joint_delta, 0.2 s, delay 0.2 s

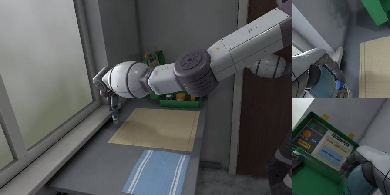R joints -20 19 28 120 48 -25 -20, 476 -494 115, 62 -5 -79, 78 -7 62, 55, tips 21 20 153, 30 96 155, 6 96 154. L joints 69 17 -59 46 81 -56 -45, 880 70 82, 0 0 -100, -51 86 0, 15, tips 22 -39 153, 30 -74 154, 5 -75 154. Torso joints 558. Base. Camera 355 994 560, 32 -87 -36, -95 -31 -9

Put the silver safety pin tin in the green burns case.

R500500500500500500500501t500500500i500500500m500500500 L534548480625487459611485t502473490i499516493m501510495 B500500500
